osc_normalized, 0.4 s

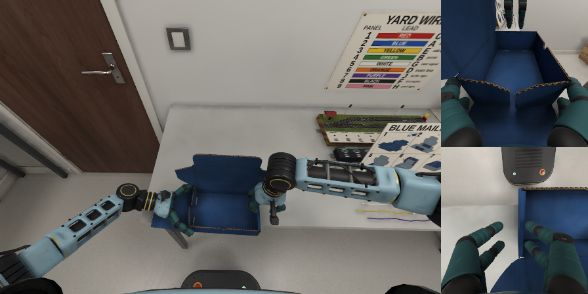R 350 -134 895, 1 0 -100, 4 100 0, 34, tips 18 -25 131, 19 25 131, -19 25 131, -19 -25 131. L 355 96 835, -1 -93 -38, -100 2 0, 112, tips 19 82 121, 19 -85 119, -19 -82 121, -19 80 122. Base. Head 1 53. Camera 127 1 1504, 60 1 -80, 2 -100 0

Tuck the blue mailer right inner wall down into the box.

[-0.004, -0.031, -0.028, 0.000, 0.000, 0.000, 0.38, 0.000, 0.000, 0.000, 0.000, 0.000, 0.000, 0.000, 0.000, 0.000, 0.000, 0.000, 0.000, 0.000, 0.000, 0.000, 0.000, 0.000, 0.000, -1.00, 0.000, 0.000, 0.000, 0.000, 0.000, 0.000, 0.000, 0.000, 0.000, 0.000, 0.000, 0.000, 0.000, 0.000, 0.000, 0.000, 0.000]
